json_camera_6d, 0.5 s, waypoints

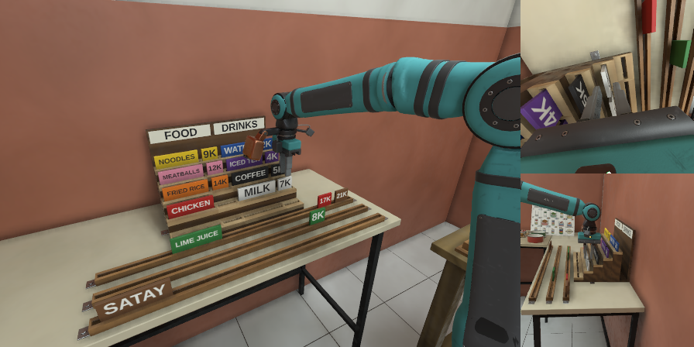R 89 -9 892, 2 92 40, 46 35 -82, 22. Base. Camera 463, -2 -92 -40
{"arm": {"position": [0.089, -0.009, 0.892], "rotation": [0.890, -0.199, 0.410, 0.455, 0.348, -0.820], "gripper": 0.022}, "base": [0.000, 0.000, 0.000]}

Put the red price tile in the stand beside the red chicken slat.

{"arm": {"position": [0.175, 0.004, 0.860], "rotation": [0.890, -0.199, 0.410, 0.455, 0.346, -0.820], "gripper": 0.032}, "base": [0.000, 0.000, 0.000]}
